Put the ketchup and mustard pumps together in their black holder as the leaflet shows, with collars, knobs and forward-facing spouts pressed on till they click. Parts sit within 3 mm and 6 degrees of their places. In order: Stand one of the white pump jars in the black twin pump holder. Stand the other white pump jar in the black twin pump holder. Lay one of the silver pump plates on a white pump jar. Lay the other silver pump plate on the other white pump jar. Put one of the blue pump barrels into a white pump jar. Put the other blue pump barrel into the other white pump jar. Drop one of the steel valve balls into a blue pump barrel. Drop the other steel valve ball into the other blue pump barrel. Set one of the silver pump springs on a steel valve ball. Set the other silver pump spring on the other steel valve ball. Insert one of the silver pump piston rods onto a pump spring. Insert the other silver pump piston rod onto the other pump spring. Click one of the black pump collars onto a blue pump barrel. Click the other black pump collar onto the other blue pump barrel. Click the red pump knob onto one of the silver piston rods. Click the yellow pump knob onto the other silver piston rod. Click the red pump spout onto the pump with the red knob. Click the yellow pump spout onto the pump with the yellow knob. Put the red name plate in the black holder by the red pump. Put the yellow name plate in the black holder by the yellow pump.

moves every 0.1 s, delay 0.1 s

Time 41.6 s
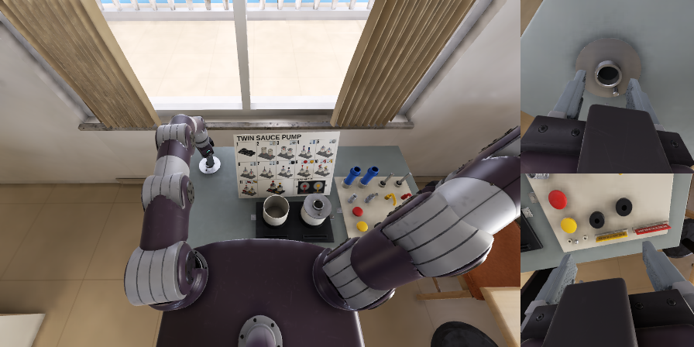C558 R632669316500600500600500500094e592562289 L436711396500600500561500421058e443613340 E500558

L500519497
L500516499
L499509499
L499503499
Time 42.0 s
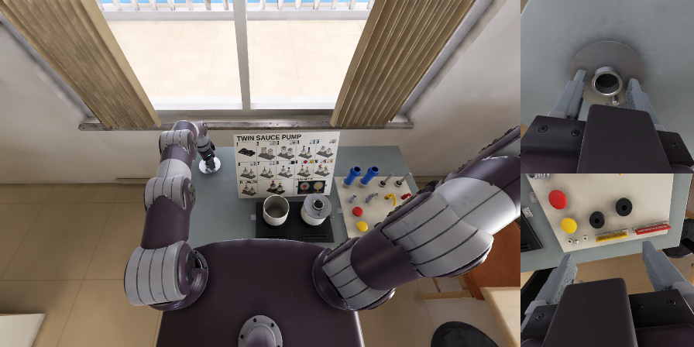C558 R632669316500600500600500500094e592562289 L436718395500600500561500421058e443619340 E500558

hold
L500499498500500500460
L500499499500500500460
L499499499500500500460
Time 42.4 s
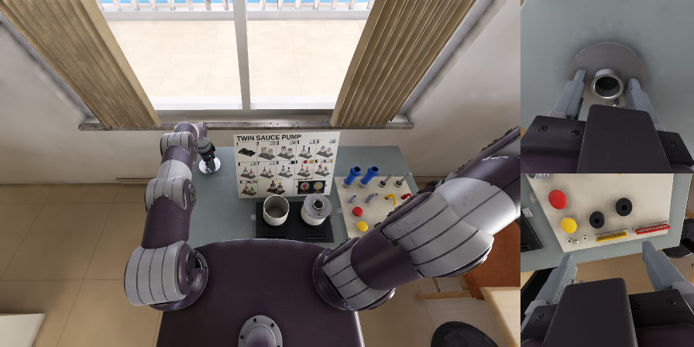C558 R632669316500600500600500500094e592562289 L436719395500600500561500421058e443620340 E500558

L499499499500500500490
L499499499500500500490
L499499499501500500490
hold
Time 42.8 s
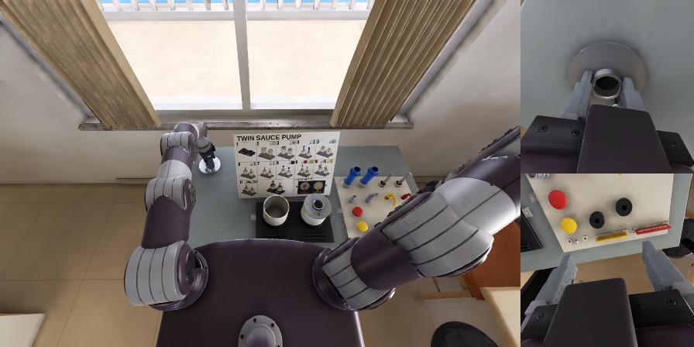C558 R632669316500600500600500500094e592562289 L436719395500600500561500421041e443620340 E500558

L500499499500500500500
hold
hold
L499499499
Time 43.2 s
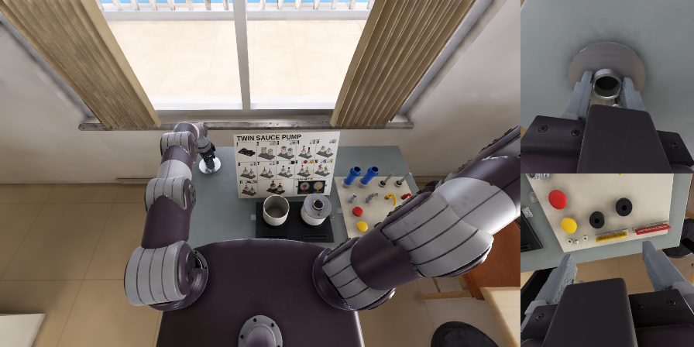C558 R632669316500600500600500500094e592562289 L436719395500600500561500421041e443620340 E500558

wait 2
L501485497
L503470495
L508456491500498500500
L512451485
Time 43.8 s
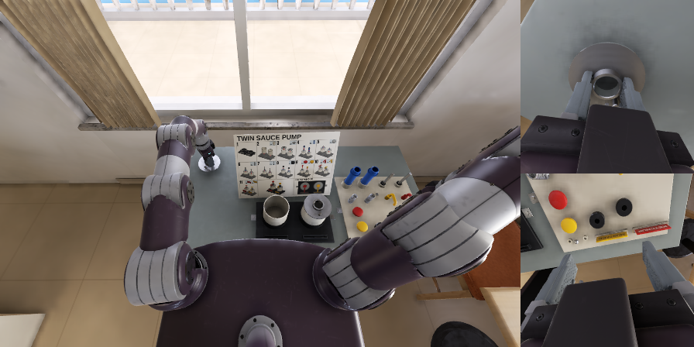C558 R632669316500600500600500500094e592562289 L437713395500600501561501421041e443613340 E500558

L515447483500497500500
L516447482499497499500
L516447482499497499500
L515447482499497500500
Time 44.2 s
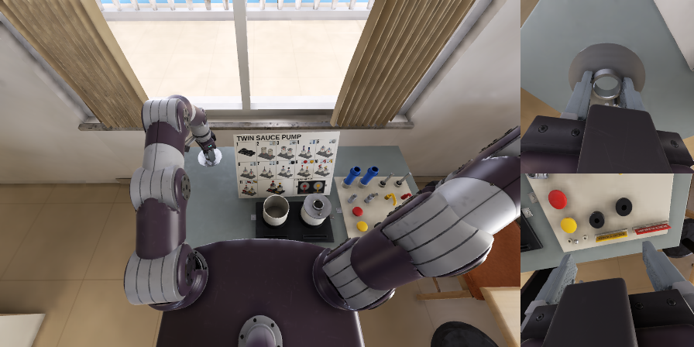C558 R632669316500600500600500500094e592562290 L443690388500600501564501424041e447589337 E500558

L515447482499497500500
L515447483499497500500
L516447483499497499500
L516449482499497499500
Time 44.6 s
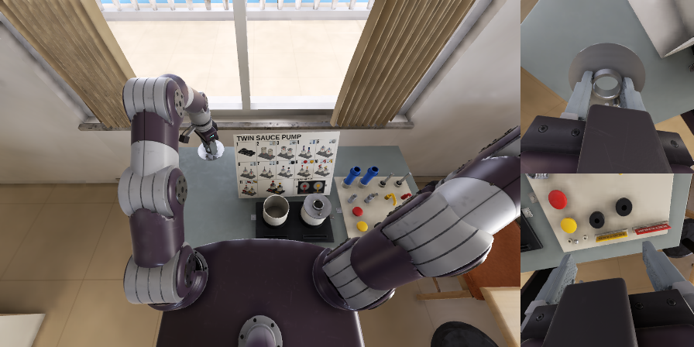C558 R632669316500600500600500500094e592562290 L450669381500600501568501426041e451571328 E500558

L520456477499496500500
L525467473499495500500
L529488468499495500500
L532508465499494499500
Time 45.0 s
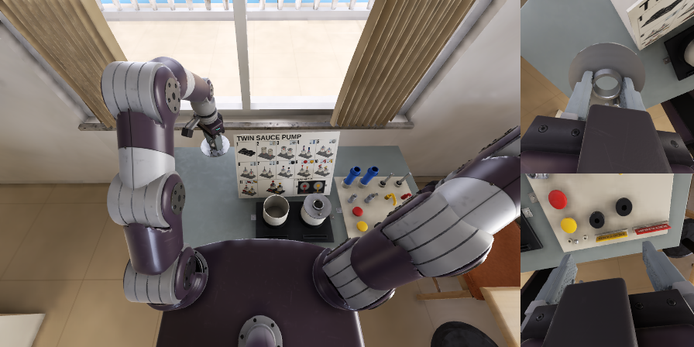C558 R632669316500600500600500500094e592562290 L459653372500600501572501431041e455557316 E500558

L533522465499494499500
L532526465500494500500
L532528464500494500500
L532528464500494499500
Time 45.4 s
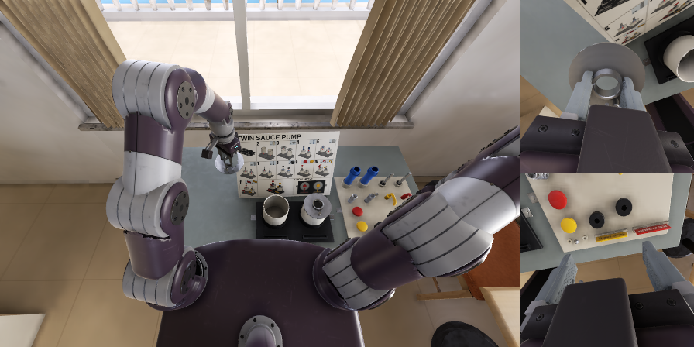C558 R632669316500600500600500500094e592562290 L473663358499600501578501437041e462554312 E500558

L532529464499494499500
L532528465500494499500
L531527466500494499500
L529526468500494499500
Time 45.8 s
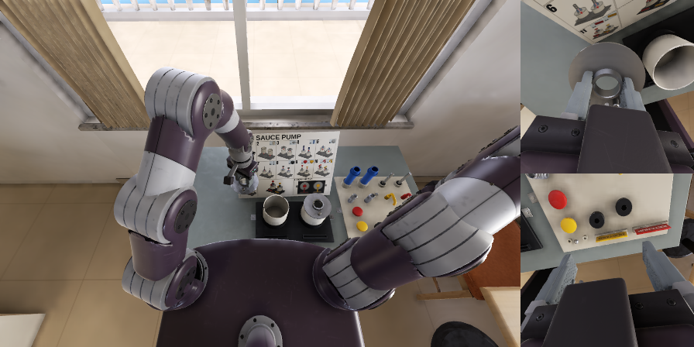C558 R632669316500600500600500500094e592562290 L487675344500600501583501445041e472557311 E500558

L523521474500495500500
L516514481500497500500
L508507489
hold
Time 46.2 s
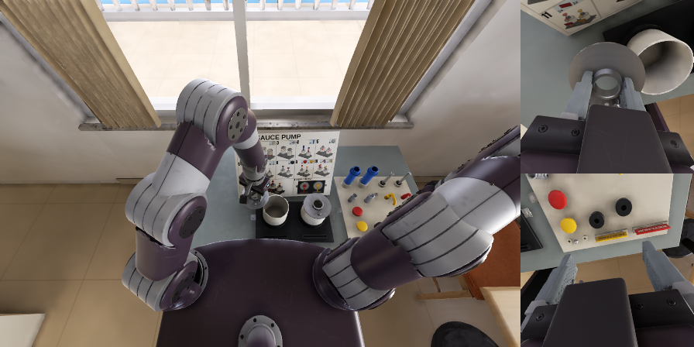C558 R631669317500600500600500500094e592562290 L496683335499600500586501450041e481562311 E500558

hold
L499499499
L502499498
L514501494
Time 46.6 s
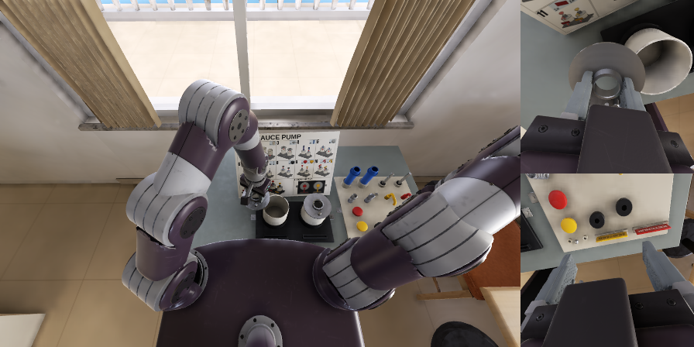C558 R632669316500600500600500500094e592562290 L496684334500600500586500450041e482562311 E500558

L528503490
L537504487
L539504486
L531506489
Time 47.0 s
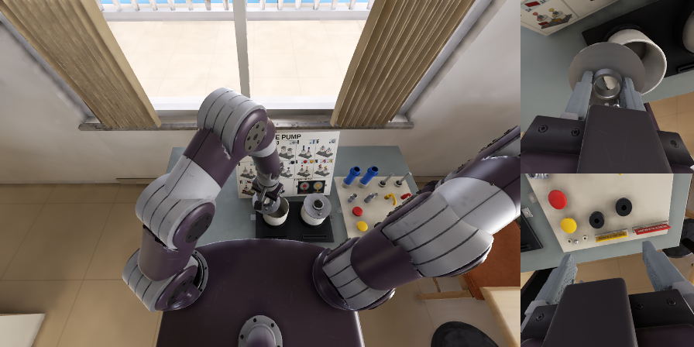C558 R632669316500600500600500500094e592562290 L508685331499600500586501450041e489564309 E500558

L518509492
L507510496
L502509498
L500505499
